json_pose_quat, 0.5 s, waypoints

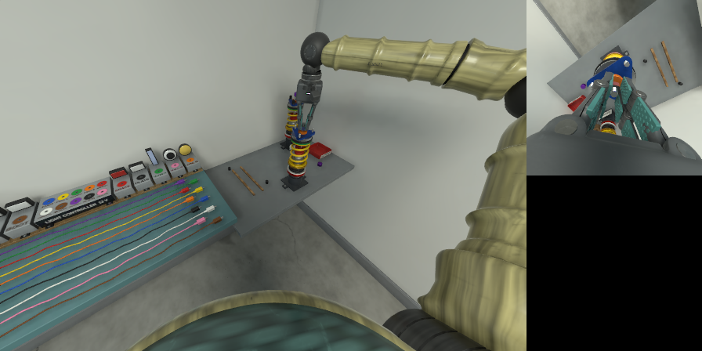R 731 -293 1037, 1 -1 -100, 42 91 -1, 15. Base. Camera 132 -17 1341, 73 -14 -67, -19 -98 0
{"arm": {"position": [0.731, -0.293, 1.037], "rotation": [0.004, 0.218, 0.976, -0.004], "gripper": 0.015}, "base": [0.000, 0.000, 0.000]}

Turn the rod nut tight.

{"arm": {"position": [0.731, -0.292, 1.038], "rotation": [0.006, 0.677, 0.736, 0.003], "gripper": 0.000}}
